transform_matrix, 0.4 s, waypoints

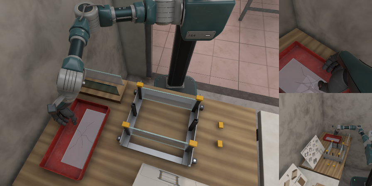R 561 -543 98, 34 18 -92, -5 -98 -20, 31, tips 15 24 124, 21 70 125, 4 70 125, -13 70 122, -28 72 109. Camera 766 -203 731, -48 -8 -87, -6 100 -6
matrix: 0.939 -0.049 0.340 0.561 -0.115 -0.978 0.177 -0.543 0.324 -0.205 -0.924 0.098; gripper: 0.031; thumb: 0.015 0.024 0.124; index: 0.021 0.070 0.125; middle: 0.004 0.070 0.125; ring: -0.013 0.070 0.122; little: -0.028 0.072 0.109

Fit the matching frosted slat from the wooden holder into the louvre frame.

matrix: 0.873 0.397 0.283 0.482 0.328 -0.908 0.262 -0.525 0.361 -0.136 -0.923 0.119; gripper: 0.029; thumb: 0.015 0.025 0.124; index: 0.021 0.068 0.125; middle: 0.004 0.069 0.125
